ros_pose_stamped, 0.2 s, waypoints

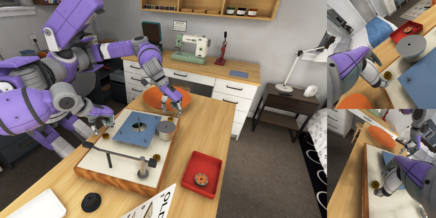R 393 -204 966, 0 0 -100, 50 87 0, 32, tips 15 14 125, 15 79 125, 6 44 75, -10 40 66. L 628 -14 965, 0 0 -100, -98 17 0, 32, tips 15 -14 124, 15 -80 125, 6 -44 74, -10 -40 66. Base. Camera 741 -649 1423, -19 80 -56, 97 25 3
right_pose: {position: {x: 0.3933, y: -0.2039, z: 0.9656}, orientation: {x: 0.259, y: 0.966, z: -0.001, w: 0.001}}
right_gripper: {position: 0.0320}
right_thumb: {thumb_x: 0.0152, thumb_y: 0.0144, thumb_z: 0.1246}
right_index: {index_x: 0.0150, index_y: 0.0792, index_z: 0.1253}
right_middle: {middle_x: 0.0061, middle_y: 0.0435, middle_z: 0.0747}
right_ring: {ring_x: -0.0103, ring_y: 0.0403, ring_z: 0.0660}
left_pose: {position: {x: 0.6280, y: -0.0143, z: 0.9650}, orientation: {x: 0.642, y: -0.766, z: 0.000, w: 0.000}}
left_gripper: {position: 0.0322}
left_thumb: {thumb_x: 0.0151, thumb_y: -0.0144, thumb_z: 0.1242}
left_index: {index_x: 0.0154, index_y: -0.0795, index_z: 0.1251}
left_middle: {middle_x: 0.0061, middle_y: -0.0436, middle_z: 0.0740}
left_ring: {ring_x: -0.0100, ring_y: -0.0398, ring_z: 0.0660}
base: {forward: 0.0000, left: 0.0000, turn_left: 0.000}

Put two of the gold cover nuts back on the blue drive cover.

right_pose: {position: {x: 0.3933, y: -0.2042, z: 0.9632}, orientation: {x: 0.263, y: 0.965, z: -0.001, w: 0.000}}
right_gripper: {position: 0.0317}
right_thumb: {thumb_x: 0.0154, thumb_y: 0.0143, thumb_z: 0.1245}
right_index: {index_x: 0.0152, index_y: 0.0795, index_z: 0.1252}
right_middle: {middle_x: 0.0061, middle_y: 0.0438, middle_z: 0.0741}
right_ring: {ring_x: -0.0101, ring_y: 0.0394, ring_z: 0.0670}
left_pose: {position: {x: 0.6280, y: -0.0142, z: 0.9625}, orientation: {x: 0.644, y: -0.765, z: 0.002, w: 0.002}}
left_gripper: {position: 0.0323}
left_thumb: {thumb_x: 0.0153, thumb_y: -0.0138, thumb_z: 0.1242}
left_index: {index_x: 0.0152, index_y: -0.0800, index_z: 0.1252}
left_middle: {middle_x: 0.0061, middle_y: -0.0436, middle_z: 0.0739}
left_ring: {ring_x: -0.0100, ring_y: -0.0394, ring_z: 0.0665}
base: {forward: 0.0001, left: 0.0001, turn_left: 0.001}
